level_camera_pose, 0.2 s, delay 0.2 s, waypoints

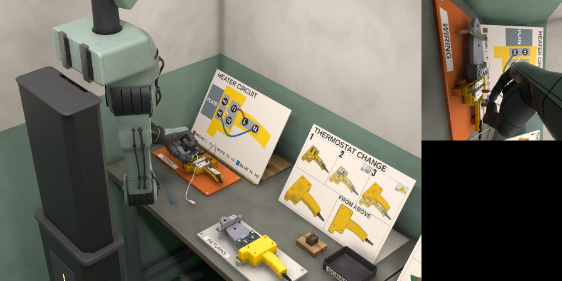R -70 1305 1869, 67 70 -24, 41 -7 91, 0, tips 23 44 129, 25 66 131, 8 54 76, -14 52 67. Camera 1396, 0 55 84, 100 1 0
R483826717567570476541493591000t500500500i500500500m500500500r500500500

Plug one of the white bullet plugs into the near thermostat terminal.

R492830722575561474543485589000t501507496i501492495m500500501r500499500
